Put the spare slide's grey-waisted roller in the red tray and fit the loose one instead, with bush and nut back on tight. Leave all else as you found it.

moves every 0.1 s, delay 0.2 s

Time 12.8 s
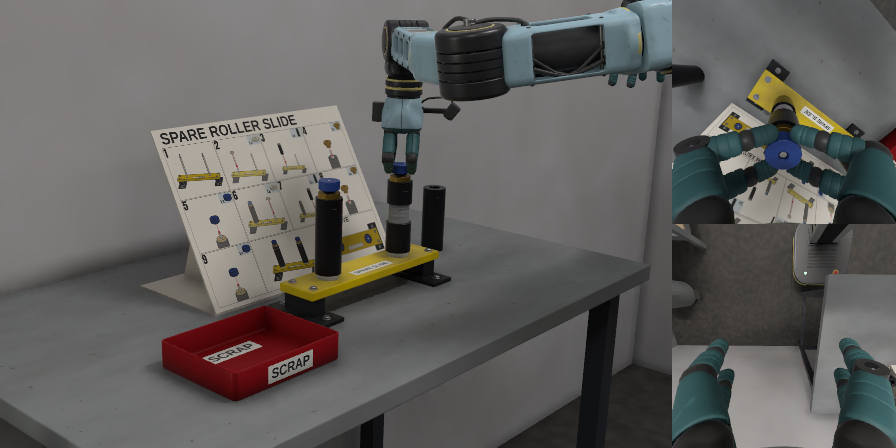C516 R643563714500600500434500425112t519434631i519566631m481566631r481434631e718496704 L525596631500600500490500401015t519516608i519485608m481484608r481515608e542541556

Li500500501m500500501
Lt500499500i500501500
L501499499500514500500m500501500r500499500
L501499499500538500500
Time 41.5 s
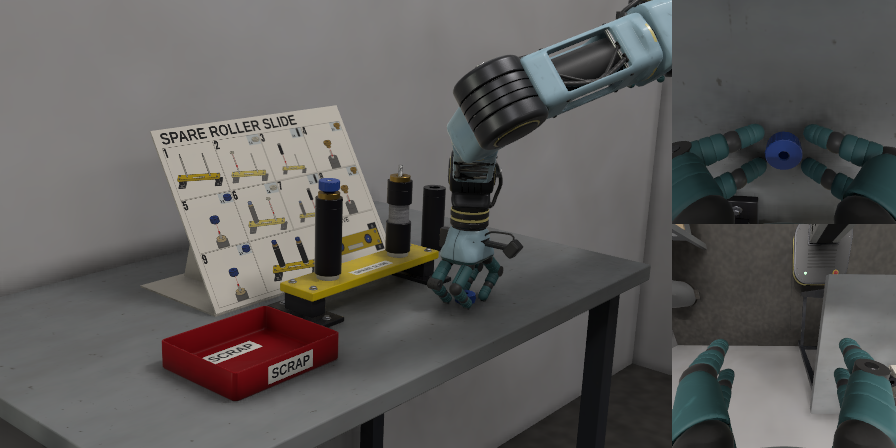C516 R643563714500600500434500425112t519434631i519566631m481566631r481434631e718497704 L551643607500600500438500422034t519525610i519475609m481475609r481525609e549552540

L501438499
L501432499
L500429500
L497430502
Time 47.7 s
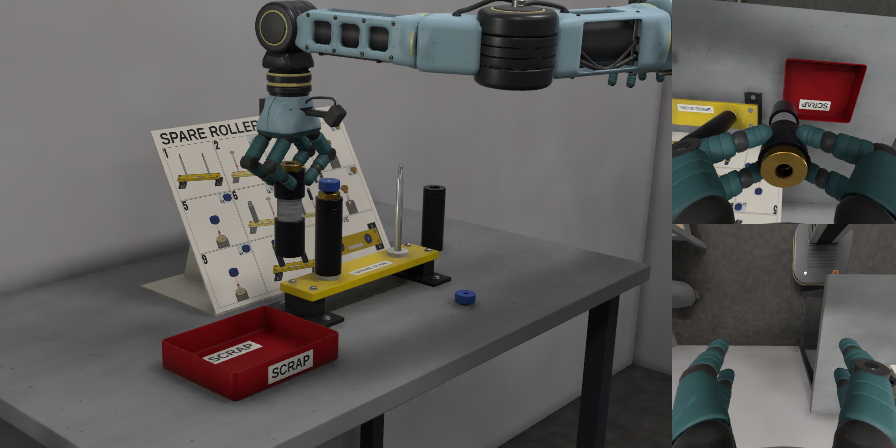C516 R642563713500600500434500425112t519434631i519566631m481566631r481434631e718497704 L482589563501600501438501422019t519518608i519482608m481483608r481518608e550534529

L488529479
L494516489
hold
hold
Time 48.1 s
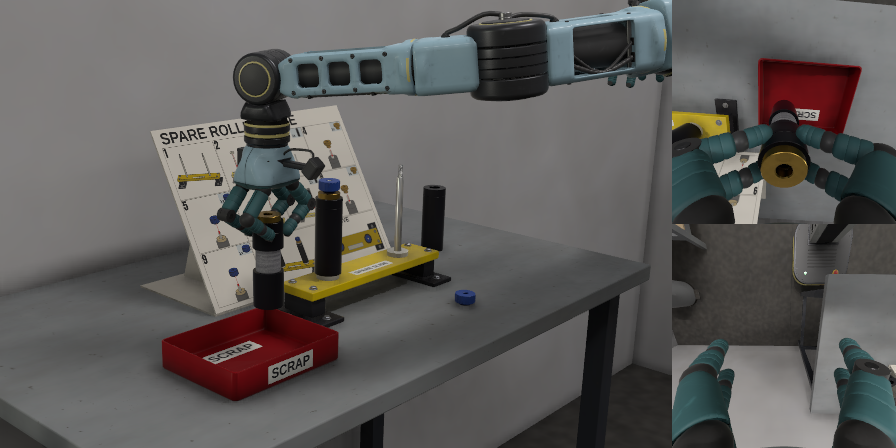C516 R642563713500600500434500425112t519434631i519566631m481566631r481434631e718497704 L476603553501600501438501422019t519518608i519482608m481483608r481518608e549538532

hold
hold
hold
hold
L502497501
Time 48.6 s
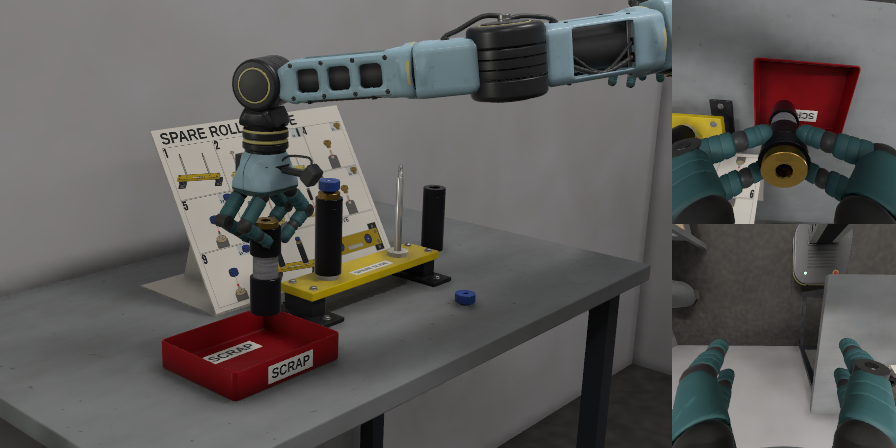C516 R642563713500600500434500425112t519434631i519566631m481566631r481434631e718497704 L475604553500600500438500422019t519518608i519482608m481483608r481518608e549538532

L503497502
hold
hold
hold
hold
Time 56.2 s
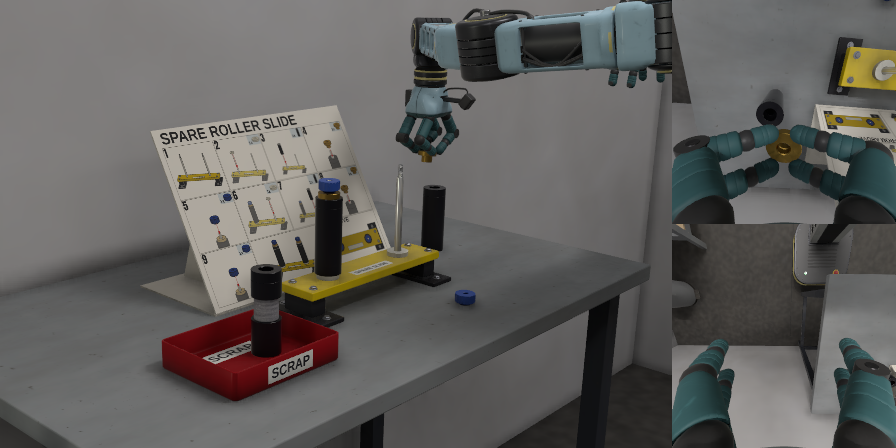C516 R643563714500600500434500425112t519434631i519566631m481566631r481434631e718496704 L540598680500600499438499422009t519513607i519488608m481488608r481512607e554540604

hold
hold
L500499498
hold
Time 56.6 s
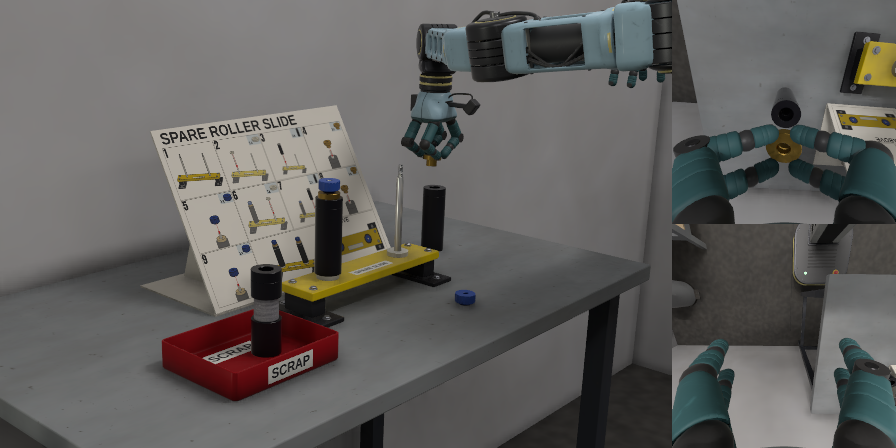C516 R643563714500600500434500425112t519434631i519566631m481566631r481434631e718496703 L542601684500600499438499422009t519513607i519488608m481488608r481512607e559541609

hold
L500499498
L499499497
L499499496
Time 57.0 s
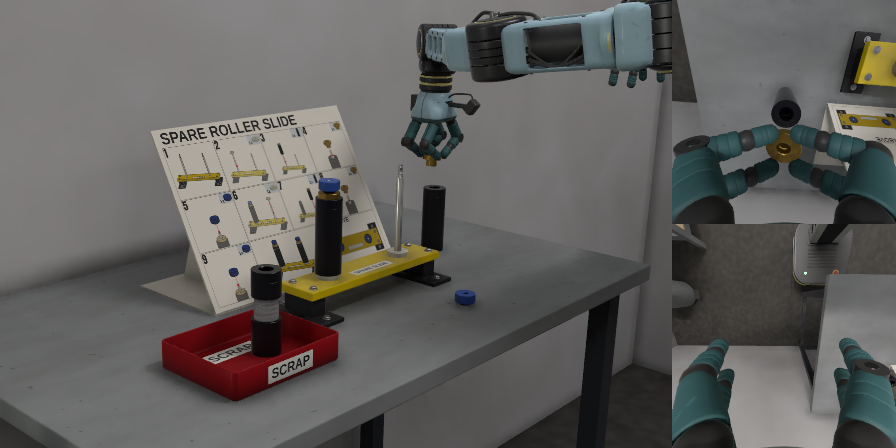C516 R643563714500600500434500425112t519434631i519566631m481566631r481434631e718497704 L542601684500600500438499422009t519513607i519488608m481488608r481512607e559541609

hold
hold
hold
L504508495502500498500t500496498i500509493m500509493
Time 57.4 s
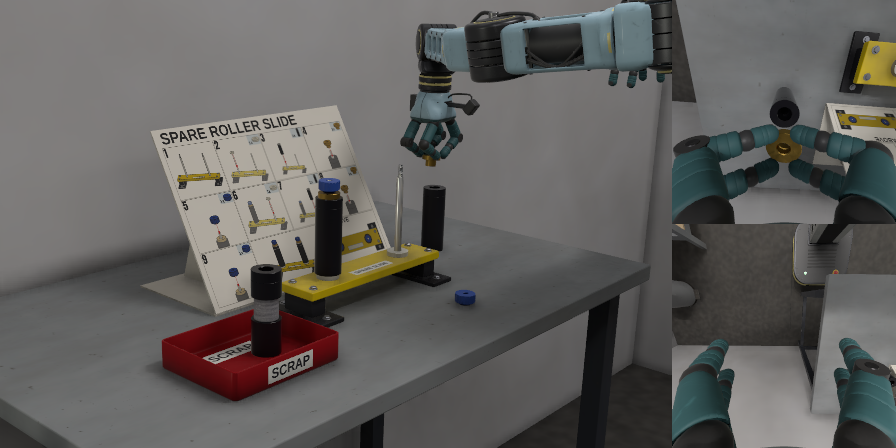C516 R643563714500600500434500425112t519434631i519566631m481566631r481434631e718497704 L542601684500600500438500422009t519513607i519488608m481488608r481512607e558541608

L506516493504500497500
L506523492506500496500
L505523493506500496500
L503520495
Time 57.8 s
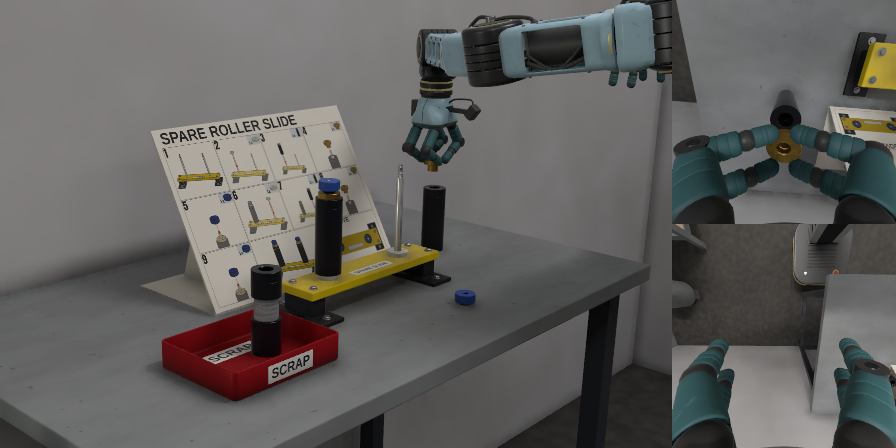C516 R643563714500600500434500425112t519434631i519566631m481566631r481434631e718497704 L543604683501600502438503422009t519513608i519488608m481488608r481512607e557543607

L502516497
L501512498
L501510499
L500507498
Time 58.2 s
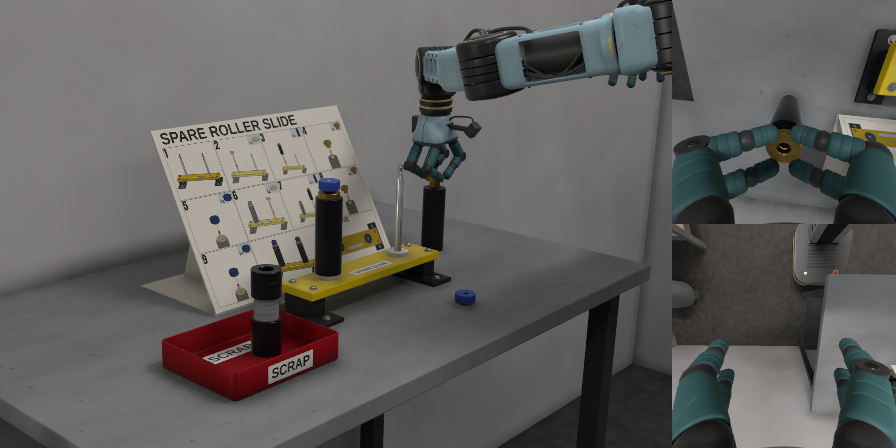C516 R643563714500600500434500425112t519434631i519566631m481566631r481434631e718497704 L544611682504600506438508422009t519513608i519488608m481488607r481512607e555547603

hold
hold
hold
hold
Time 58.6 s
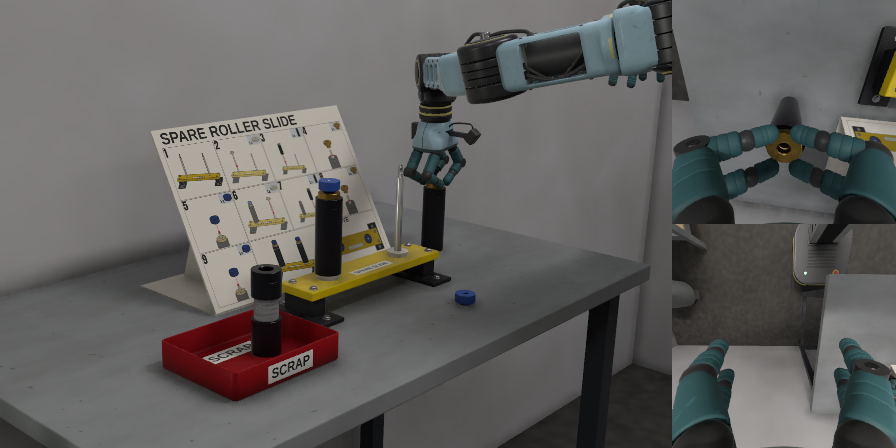C516 R643563714500600500434500425112t519434631i519566631m481566631r481434631e718497704 L544613682504600506438508422009t519513608i519488608m481488607r481512607e556548603

Lt500498499i500505497m500505497r500496497
Lt500499500i500499500m500501500r500500501
Lt500502500i500498500m500498500r500502500
Lt500505500i500495500m500495500r500505500
Lt500511501i500489501m500488501r500511501
Lt500511502i500489502m500488502r500512502
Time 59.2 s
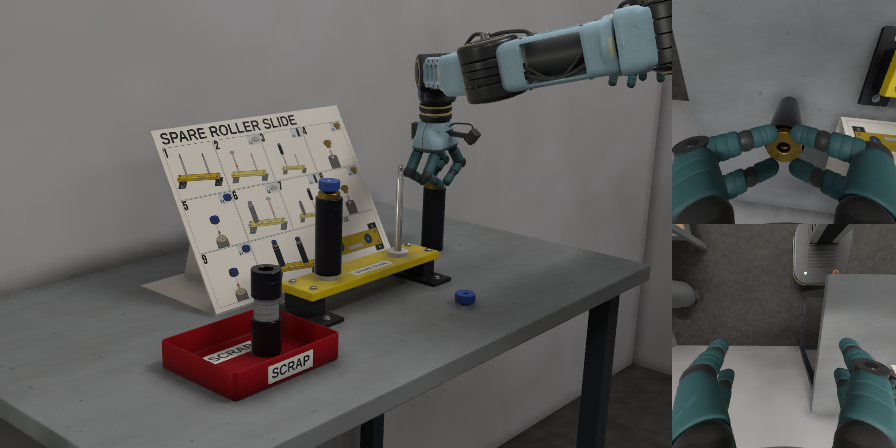C516 R643563714500600500434500425112t519434631i519566631m481566631r481434631e718497704 L544613682504600506438508422011t519514608i519487608m481487608r481513608e556548603

Li500491502
hold
Lm500498501r500502501
hold
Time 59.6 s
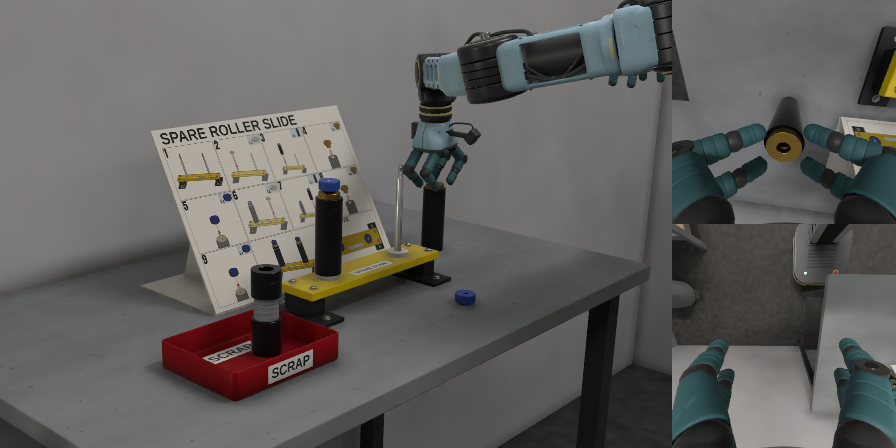C516 R643563714500600500434500425112t519434631i519566631m481566631r481434631e718497704 L544613682504600506438508422033t519525610i519476610m481476609r481525609e556548603

L500503498499500500500
L500509498498500502500
L501515499496500503500
L501517499495500504500
L501514499496500503500t500491499i500509499m500510499r500490499
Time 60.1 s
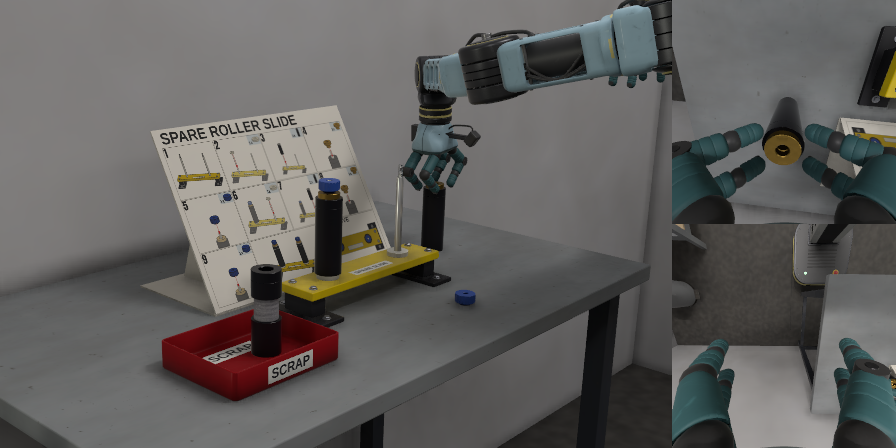C516 R643563714500600500434500425112t519434631i519566631m481566631r481434631e718497704 L544615682503600505438506422035t519526610i519474610m481474610r481526610e556549604

L501509498497500502500t500498499i500504499m500504499r500496499
L500504498t500498499m500502499r500498499
Lt500499499i500502499m500502499r500498499
Lt500494497i500507496m500507496r500492496
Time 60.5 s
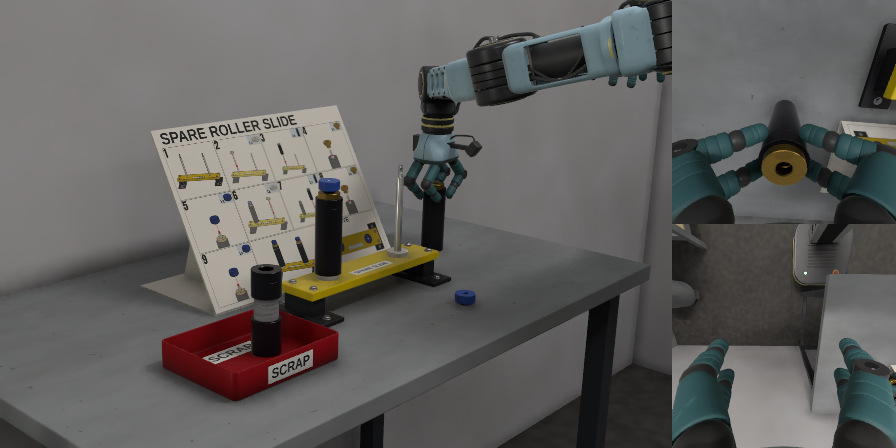C516 R643563714500600500434500425112t519434631i519566631m481566631r481434631e718497704 L544619682500600500438500422027t519522609i519479609m481479609r481522609e560550608

Lt500491495i500511493m500512493r500488493
Lt500493496r500489493
Lt500496499i500507497m500508496r500492496
hold
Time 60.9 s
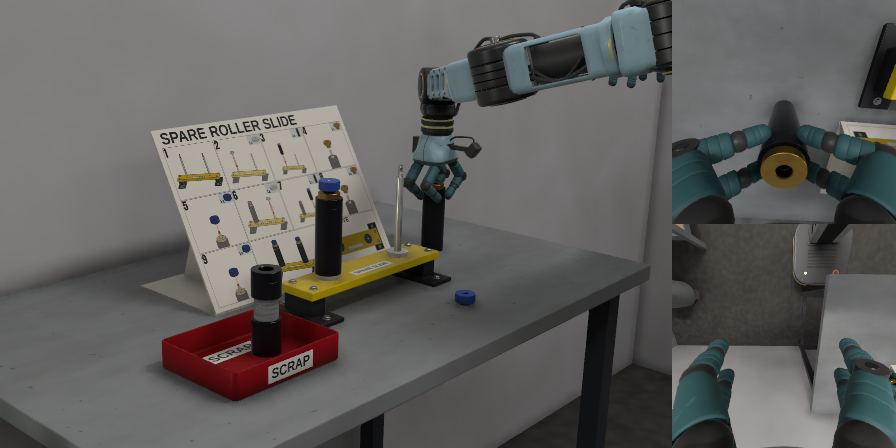C516 R643563714500600500434500425112t519434631i519566631m481566631r481434631e718497704 L544620682500600500438500422020t519518607i519482608m481482608r481518608e560550608

hold
Lt500496498i500507496r500493496
L501498498
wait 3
L500485497
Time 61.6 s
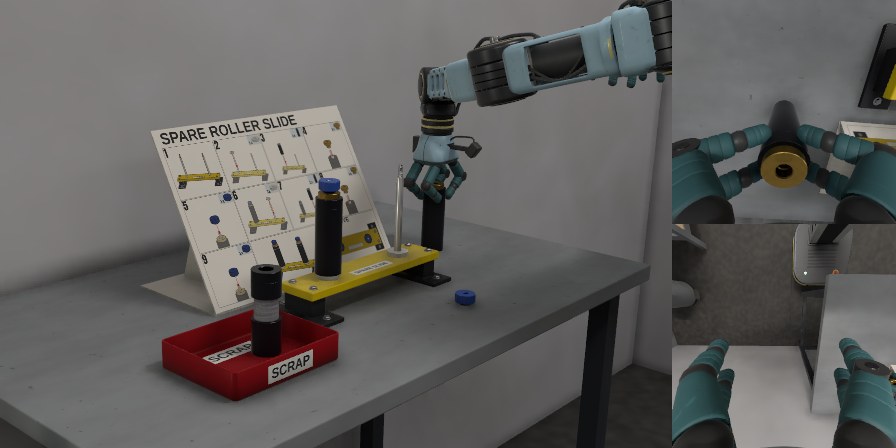C516 R643563714500600500434500425112t519434631i519566631m481566631r481434631e718497704 L544620682500600500438500422020t519518608i519482608m481482608r481518608e560550608

L499470496
L496452488
L493443479t500496497m500508495r500492495
L488438468t500495497i500509495m500509494r500491494
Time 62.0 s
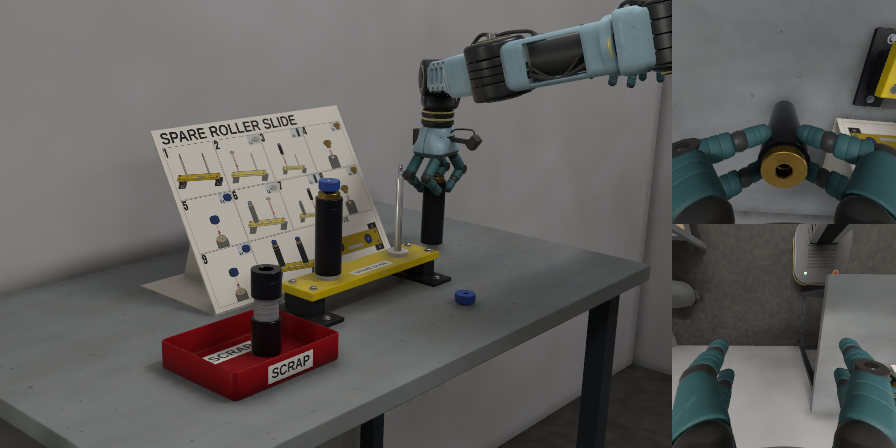C516 R643563714500600500434500425112t519434631i519566631m481566631r481434631e718497704 L544614681500600500438500422020t519518608i519482608m481482608r481518608e559549607

L485438461t500494496i500510494m500510493r500490493
L484439457m500511493r500489493
L484441456
L483441456
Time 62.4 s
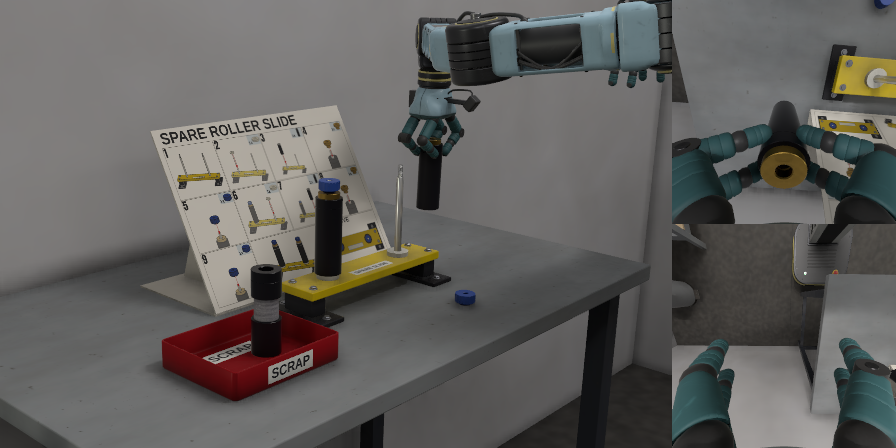C516 R643563714500600500434500425112t519434631i519566631m481566631r481434631e718497704 L540595672500600501438500422019t519518608i519482608m481482608r481518608e550541596

L483442455
L482444453
L481449449
L479461444
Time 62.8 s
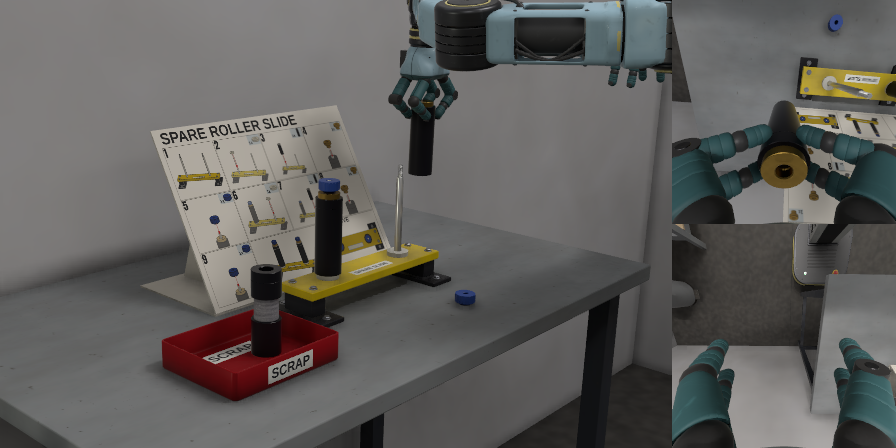C516 R643563714500600500434500425112t519434631i519566631m481566631r481434631e718497704 L535576658500600501438501422019t519518607i519482608m481482608r481518608e544534583

L478473441
L480486446
L483494456
L490499472
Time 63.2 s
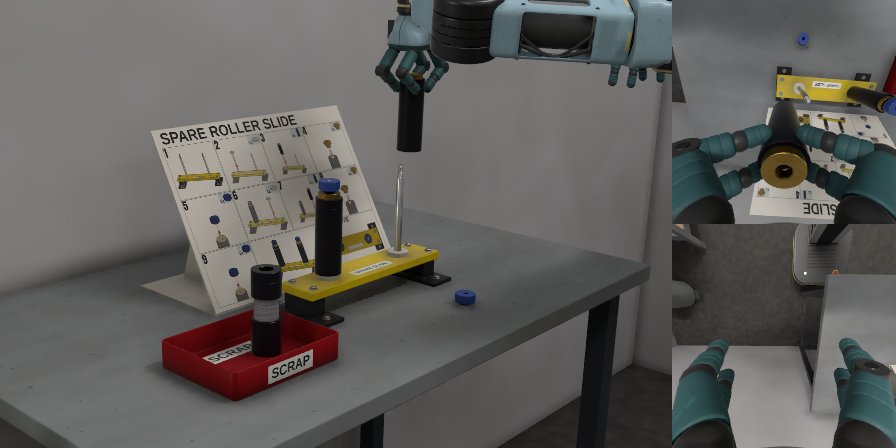C516 R643563714500600500434500425112t519434631i519566631m481566631r481434631e718497704 L527564638500600501438501422019t519518607i519482608m481482608r481518608e541529564

hold
L500499495
hold
hold
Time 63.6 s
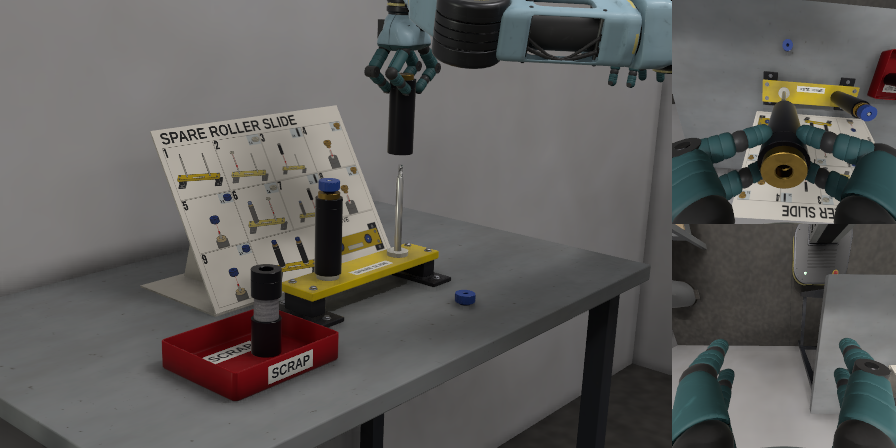C516 R643563713500600500434500425112t519434631i519566631m481566631r481434631e718497704 L524564631500600500438501422019t519518607i519482608m481482608r481518608e541530559

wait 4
L501499500
hold
hold
hold
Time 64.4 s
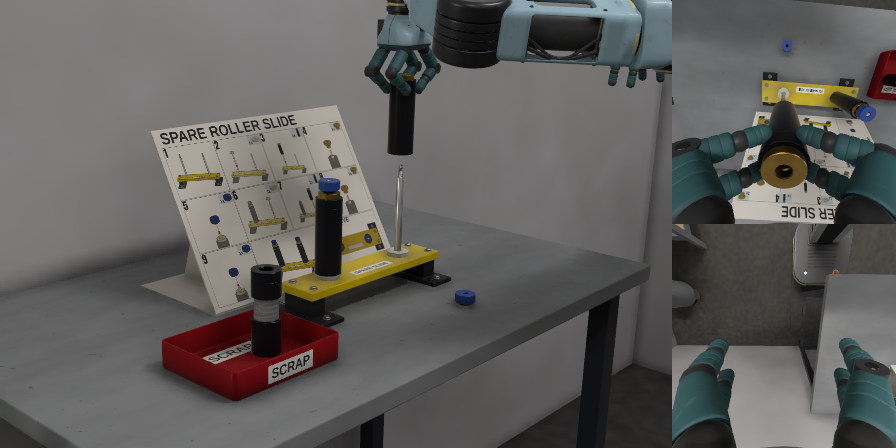C516 R643563714500600500434500425112t519434631i519566631m481566631r481434631e718497704 L524564631501600500438500422019t519518607i519482608m481482608r481518608e541530559

L502502499
L503507499500500501500
L502512499
L502516499
L501518499
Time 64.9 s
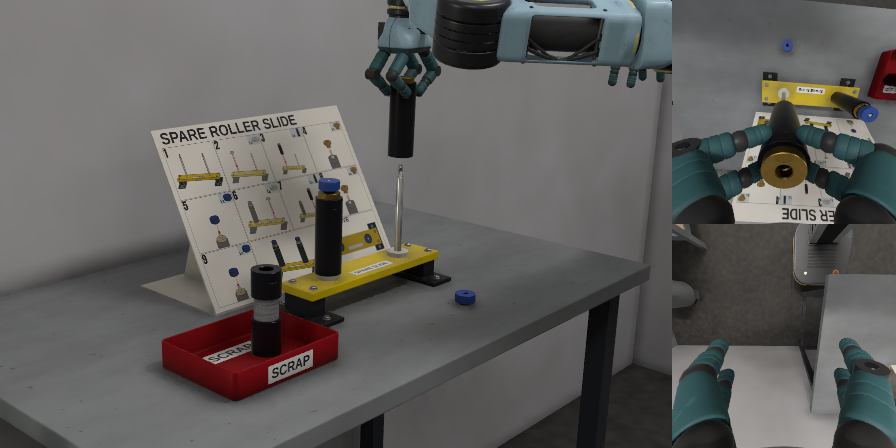C516 R643563714500600500434500425112t519434631i519566631m481566631r481434631e718497704 L525566631500600500438500422019t519518607i519482608m481482608r481518608e541530558

L501519499e500503497
L501519499
L501520499
L501526499
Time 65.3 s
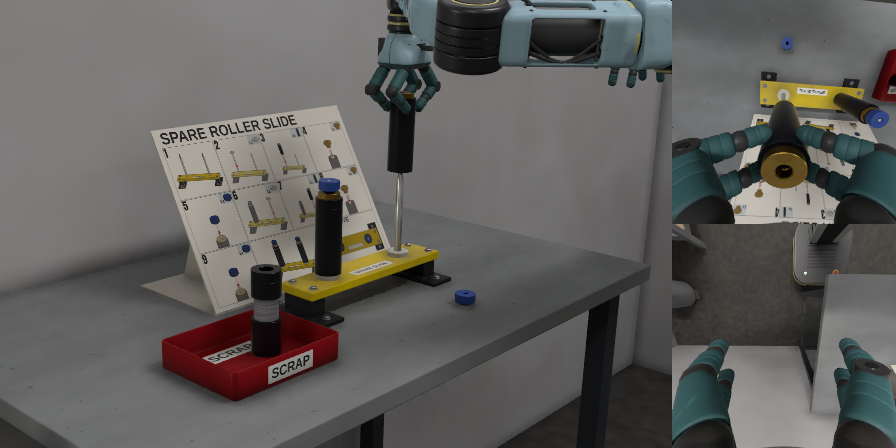C516 R643563714500600500434500425112t519434631i519566631m481566631r481434631e718497704 L525572631500600500438500422019t519518607i519482608m481482608r481518608e541532558

L501533499
L501541499
L501546499
L501545499
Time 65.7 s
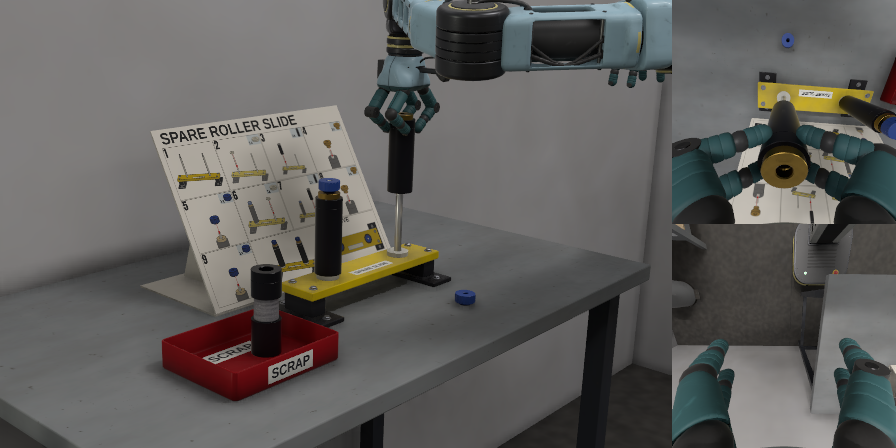C516 R643563714500600500434500425112t519434631i519566631m481566631r481434631e718497704 L525582631500600500438500422019t519518607i519482608m481482608r481518608e541534557

L501542499
L501534499
L501526499
L501520499
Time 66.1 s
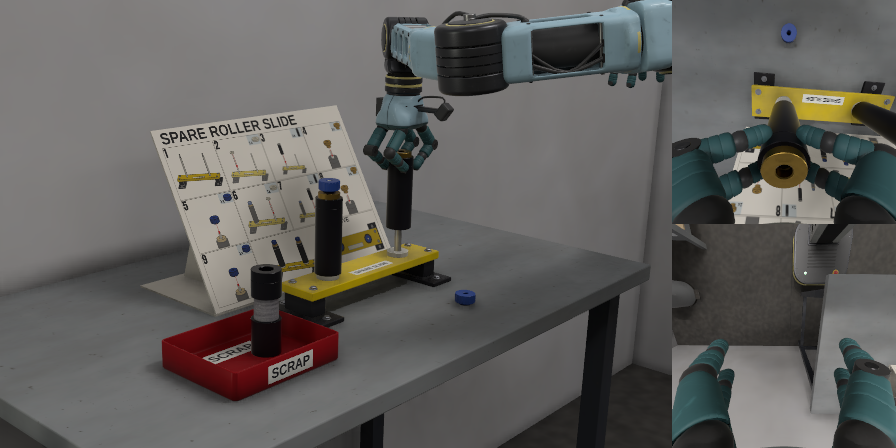C516 R643563714500600500434500425112t519434631i519566631m481566631r481434631e718497704 L525598631500600499438500422019t519518607i519482608m481482608r481518608e542541556

L501517498
L501511499
hold
hold
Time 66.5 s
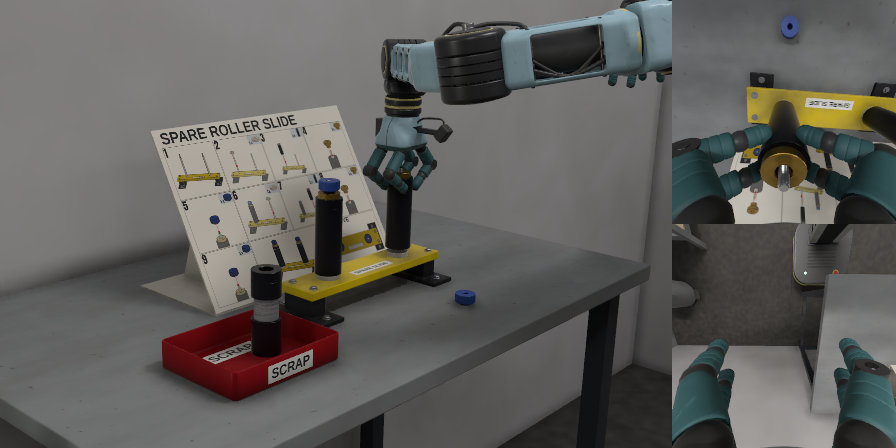C516 R643563714500600500434500425112t519434631i519566631m481566631r481434631e718497704 L525604631500600500438500422019t519518607i519482608m481482608r481518608e542542557

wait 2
L501499499t500497498i500505497m500505497r500495497
Lt500499500i500499500m500499500r500499500
Lt500502500i500498500m500498500r500502500
Lt500504500i500496500m500496500r500504500
L501500499t500507501i500494501m500494501r500507501
